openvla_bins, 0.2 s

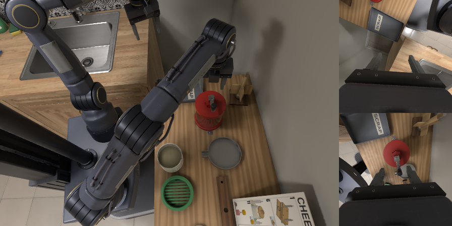R 152 -100 699, 11 45 88, 99 4 -15, 62. L -83 -311 749, 11 45 89, -93 35 -7, 76. Base. Camera 886, -11 -45 -89

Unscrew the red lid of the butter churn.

136 135 157 126 118 112 121 138 144 140 137 163 197 162 128 128 128
